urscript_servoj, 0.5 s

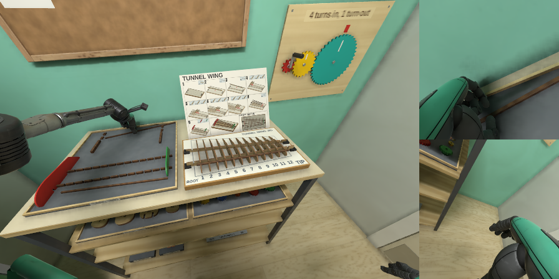R joints 85 111 -126 122 -163 17 -118, 301 -432 711, 0 0 -100, 100 0 0, 96, tips 15 -12 123, 21 106 124, 4 106 125, -13 107 122, -28 104 102. L joints 104 59 -117 57 70 -43 55, 637 586 861, 5 6 -100, -75 -65 -8, 7, tips 17 -31 106, 18 -63 108, 7 -44 75, -10 -40 66, -22 -39 60. Torso joints 220. Base. Head 15 30. Camera 155 24 1280, 74 23 -63, 26 -96 -4
servoj([1.4804, 1.9377, -2.1955, 2.1358, -2.8506, 0.2948, -2.0635]) # right
rq_move(0) # right
set_thumb([0.015, -0.012, 0.123]) # right
set_index([0.021, 0.106, 0.124]) # right
set_middle([0.004, 0.106, 0.125]) # right
set_ring([-0.013, 0.107, 0.122]) # right
set_little([-0.028, 0.104, 0.102]) # right
servoj([1.8130, 1.0344, -2.0420, 0.9881, 1.2252, -0.7447, 0.9577]) # left
rq_move(237) # left
set_thumb([0.017, -0.031, 0.106]) # left
set_index([0.018, -0.063, 0.108]) # left
set_middle([0.007, -0.044, 0.075]) # left
set_ring([-0.010, -0.040, 0.066]) # left
set_little([-0.022, -0.039, 0.060]) # left
set_torso([0.220])
set_base([0.000, 0.000, 0.0000])
set_head([0.2697, 0.5312])

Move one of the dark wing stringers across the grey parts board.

servoj([1.4803, 1.9365, -2.1948, 2.1363, -2.8498, 0.2966, -2.0635]) # right
servoj([1.7803, 1.0214, -2.0427, 0.9713, 1.2091, -0.7172, 0.9924]) # left
rq_move(236) # left
set_middle([0.006, -0.044, 0.074]) # left
set_ring([-0.010, -0.040, 0.067]) # left
set_little([-0.021, -0.039, 0.060]) # left
